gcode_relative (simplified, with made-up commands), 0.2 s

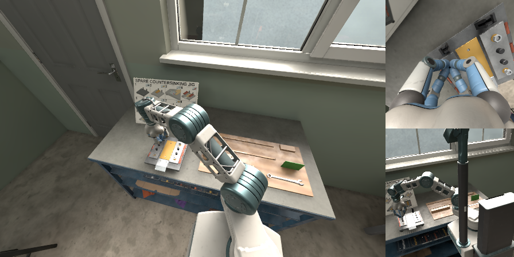R 474 488 65, 11 -5 -99, -97 -21 -10, 6, tips 0 -12 158, 13 0 158, 0 13 158, -13 0 158. Base. Camera 17 182 727, 65 16 -74, 24 -97 0

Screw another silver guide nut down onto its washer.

G91 G1 X-0.1 Y-0.1 Z-2.4 A-1.7 B0.9 C16.8 S4.7
